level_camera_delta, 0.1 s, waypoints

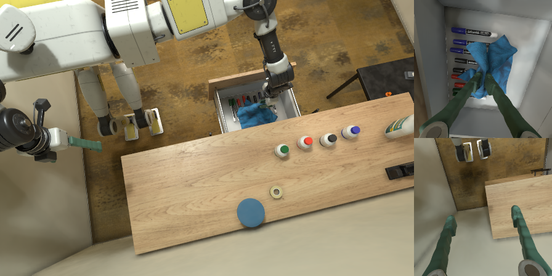R -396 678 110, 0 100 0, 97 0 22, 124. L 295 1117 433, -1 100 0, 18 1 -98, 4. Camera 1238, 0 98 22, 100 0 0

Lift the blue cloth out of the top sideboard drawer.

L500500500501500499496
